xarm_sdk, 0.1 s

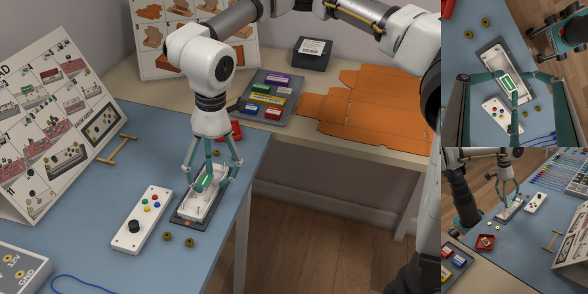R 478 -37 848, 0 0 -100, -55 84 0, 47, tips 0 -34 199, 19 11 198, -28 17 199. Base. Camera 197 564 1470, 31 -72 -62, -92 -40 1
arm.set_servo_cartesian([478.2, -37.2, 848.3, -179.9, -0.2, -146.7])
arm.set_gripper_position(227)
arm.move_thumb(0.0, -33.7, 198.9)
arm.move_index(19.4, 11.1, 197.9)
arm.move_middle(-28.3, 17.3, 199.3)
base.move(0.0, 0.0, 0.0)

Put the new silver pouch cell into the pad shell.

arm.set_servo_cartesian([479.8, -36.8, 828.2, -179.9, -0.2, -146.7])
arm.set_gripper_position(153)
arm.move_thumb(0.0, -28.1, 198.4)
arm.move_index(19.1, 10.9, 197.8)
arm.move_middle(-22.5, 8.8, 197.3)
base.move(-0.1, 0.1, 0.0)
